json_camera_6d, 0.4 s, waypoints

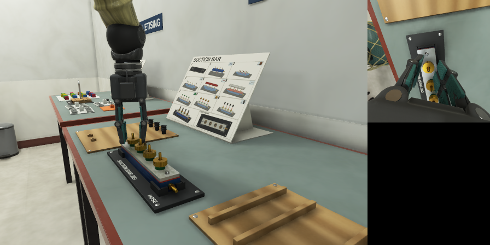R -127 28 609, 2 97 23, 99 -4 9, 35. Camera 1019, -2 -97 -24
{"arm": {"position": [-0.127, 0.028, 0.609], "rotation": [-0.100, -0.225, 0.969, 0.995, -0.041, 0.094], "gripper": 0.035}}

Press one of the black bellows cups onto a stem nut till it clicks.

{"arm": {"position": [-0.126, 0.010, 0.612], "rotation": [-0.102, -0.221, 0.970, 0.995, -0.035, 0.097], "gripper": 0.035}}
